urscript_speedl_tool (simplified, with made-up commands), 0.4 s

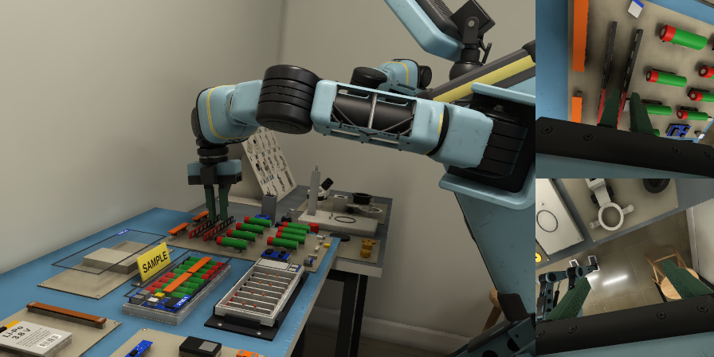R 476 136 1644, 0 100 0, 40 0 92, 110. L -84 295 1091, 16 99 -3, 95 -16 -27, 16. Base. Camera 341, 2 18 98, 100 -9 0

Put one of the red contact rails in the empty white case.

right: speedl(in_tool([0.000, 0.000, 0.000, 0.00, 0.00, 0.00]), a=5)
right: rq_move(0)
left: speedl(in_tool([0.004, 0.008, 0.021, 0.36, -0.02, 0.00]), a=5)
left: rq_move(217)
set_base([0.000, 0.000, 0.000])
